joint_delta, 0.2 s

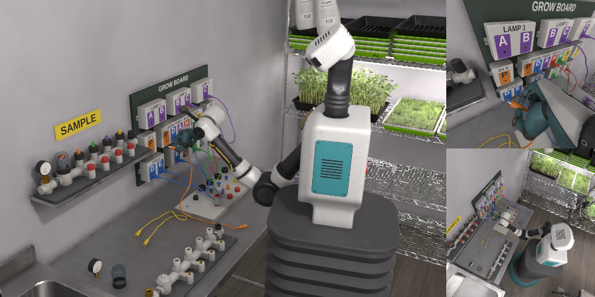R joints 28 3 109 -15 -93 66, 562 -285 254, 48 28 -83, 47 -88 -3, 1, tips 20 34 106, 21 56 108, 7 45 62, -10 44 56, -22 42 51. Torso joints 430. Base. Camera -32 1224 975, 24 -88 -40, -96 -26 0

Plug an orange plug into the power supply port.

R522494455485480594499t502512494i499488492m500500500r500500500l500500500 B500500500
